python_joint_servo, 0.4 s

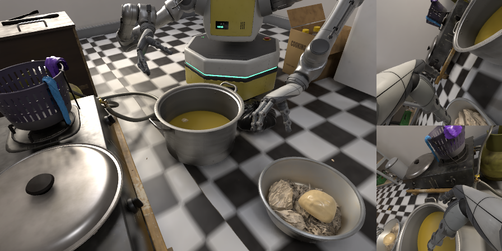R joints 22 58 2 126 -120 81 -68, 558 -238 366, 38 78 -50, 69 -60 -41, 104, tips 9 -10 133, 25 112 135, 7 113 135, -11 113 131. L joints 103 55 -125 81 -134 -6 -140, 773 215 256, 52 2 -86, -45 85 -25, 104, tips 9 10 133, 24 -111 135, 6 -113 136, -12 -113 131. Torso joints 6. Camera 1409 136 742, -75 -24 -61, -26 96 -5
right.servo_j([0.391, 1.008, 0.043, 2.205, -2.095, 1.409, -1.190])
right.gripper.move(0.104)
right.move_thumb(0.009, -0.010, 0.133)
right.move_index(0.025, 0.112, 0.135)
right.move_middle(0.007, 0.113, 0.135)
right.move_ring(-0.011, 0.113, 0.131)
left.servo_j([1.796, 0.966, -2.176, 1.421, -2.344, -0.107, -2.446])
left.gripper.move(0.104)
left.move_thumb(0.009, 0.010, 0.133)
left.move_index(0.024, -0.111, 0.135)
left.move_middle(0.006, -0.113, 0.136)
left.move_ring(-0.012, -0.113, 0.131)
torso.move(0.006)

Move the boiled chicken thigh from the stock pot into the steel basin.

left.servo_j([1.984, 0.839, -2.328, 1.520, -2.426, -0.257, -2.365])
left.move_index(0.025, -0.111, 0.135)
left.move_middle(0.006, -0.113, 0.135)
